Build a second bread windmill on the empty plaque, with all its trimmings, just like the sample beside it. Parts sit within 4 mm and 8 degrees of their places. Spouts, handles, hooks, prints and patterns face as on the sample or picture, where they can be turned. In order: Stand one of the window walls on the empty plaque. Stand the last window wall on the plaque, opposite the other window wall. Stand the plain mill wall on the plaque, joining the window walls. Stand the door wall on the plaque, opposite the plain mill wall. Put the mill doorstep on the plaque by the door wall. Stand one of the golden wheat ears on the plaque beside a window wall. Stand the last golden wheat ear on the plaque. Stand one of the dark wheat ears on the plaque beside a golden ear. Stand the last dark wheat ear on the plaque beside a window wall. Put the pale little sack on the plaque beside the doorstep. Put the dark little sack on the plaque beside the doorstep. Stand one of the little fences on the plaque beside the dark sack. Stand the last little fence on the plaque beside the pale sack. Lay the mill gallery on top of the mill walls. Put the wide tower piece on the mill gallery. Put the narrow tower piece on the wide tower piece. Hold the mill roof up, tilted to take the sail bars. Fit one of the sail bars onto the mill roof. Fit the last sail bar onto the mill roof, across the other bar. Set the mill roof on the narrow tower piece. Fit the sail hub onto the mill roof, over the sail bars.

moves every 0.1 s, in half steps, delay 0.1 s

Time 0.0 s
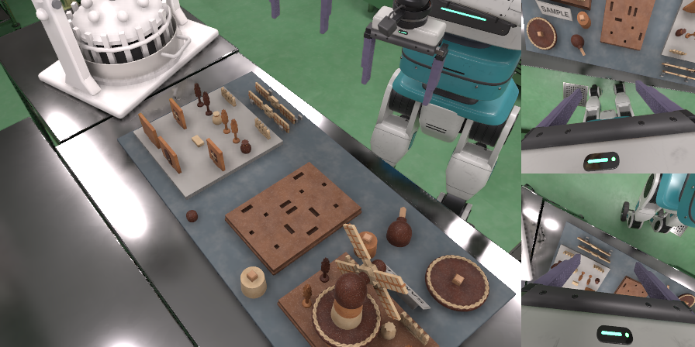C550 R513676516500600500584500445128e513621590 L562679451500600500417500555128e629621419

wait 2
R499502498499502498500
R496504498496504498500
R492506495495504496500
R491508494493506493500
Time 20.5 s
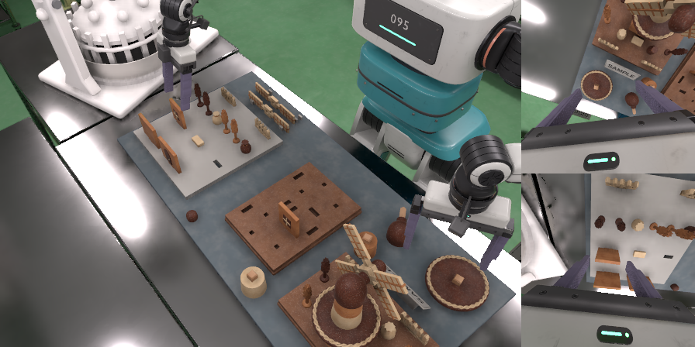C550 R428724503483598488557500418086e479648575 L575709367500600500407500536128e650648370

hold
hold
hold
R499510498
R498522497
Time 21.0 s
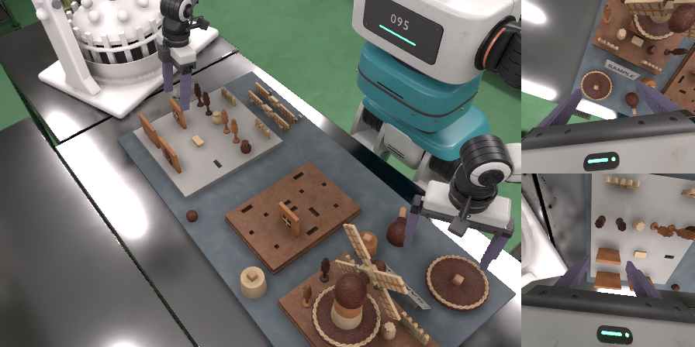C550 R428724503483598488557500418086e478648575 L575709367500600500407500536128e650648370

R495538496
R491548494
R494542494
R495528496
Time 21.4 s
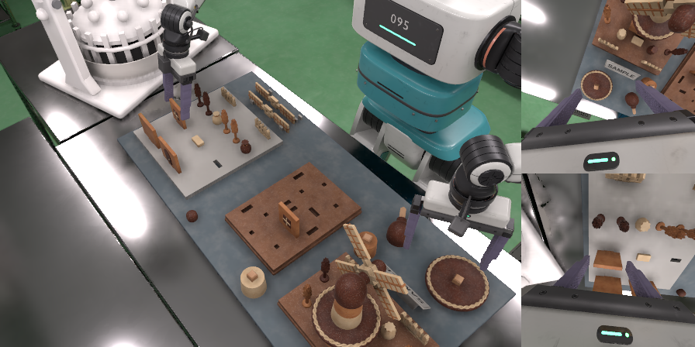C550 R427733502483598488557500418086e477650572 L575709367500600500407500536128e650648370

R497512499
R500504500
hold
R500500500500498500474
hold
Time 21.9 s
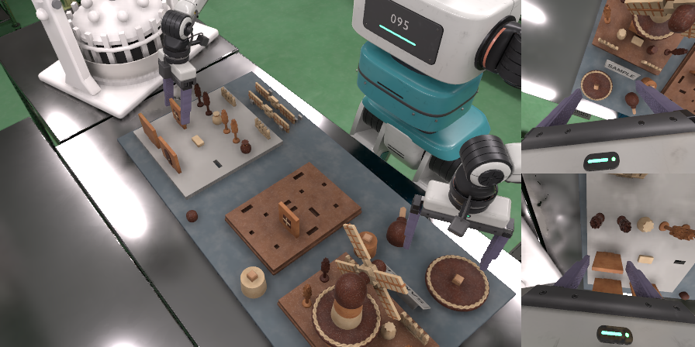C550 R426735502483598488557500418086e477651572 L575709367500600500407500536128e650648370

hold
hold
hold
hold
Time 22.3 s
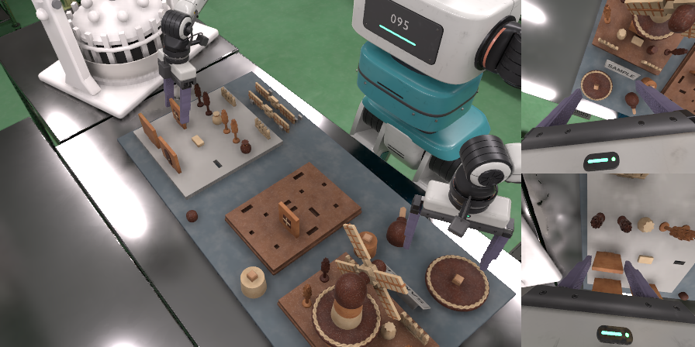C550 R426735502483598488557500418064e477651572 L575709367500600500407500536128e650648370

hold
hold
R500500500500500500496
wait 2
R500488500
R500472500
